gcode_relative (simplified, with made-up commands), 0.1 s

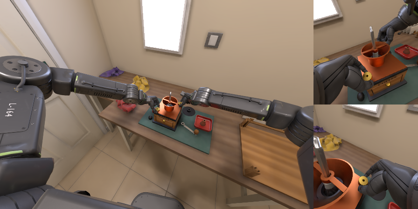R 611 -49 127, 5 43 -90, 99 -12 -1, 12, tips 12 22 105, 13 57 105, 5 37 55, -8 33 50, -18 33 45. L 538 83 129, -12 -41 -90, -97 24 1, 12, tips 14 -23 104, 12 -58 106, 5 -37 55, -8 -34 50, -18 -33 45. Base. Camera 135 14 574, 70 13 -70, 18 -98 0

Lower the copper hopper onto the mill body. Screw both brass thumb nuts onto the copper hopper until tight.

T1 G91 G1 X0.7 Y-0.3 Z-0.2 A-0.1 B-0.2 C7.9 S14.1
T1 M100 (thumb) -0.1 -1.2 0.1
T1 M100 (index) 0.0 1.3 0.0
T2 G91 G1 X0.5 Y0.1 Z0.3 A0.0 B-0.1 C7.8 S14.5
T2 M100 (thumb) -0.1 1.0 0.0
T2 M100 (index) -0.2 -2.2 0.5
